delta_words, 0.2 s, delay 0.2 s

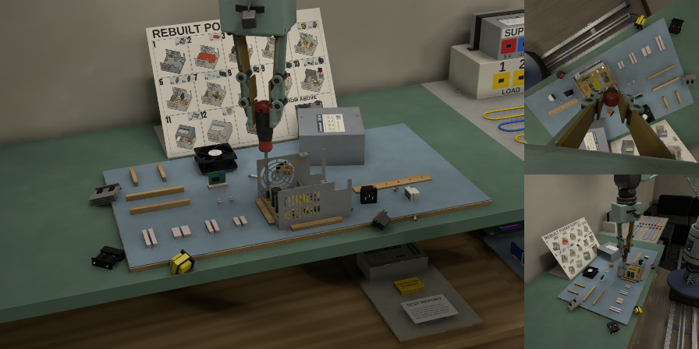R -17 602 1415, 2 100 1, -94 1 34, 30. Base. Camera 816, -2 46 89, 100 3 0

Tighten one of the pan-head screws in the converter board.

R right 2 down 3 near 1 ccw 30 close 9 B500500500
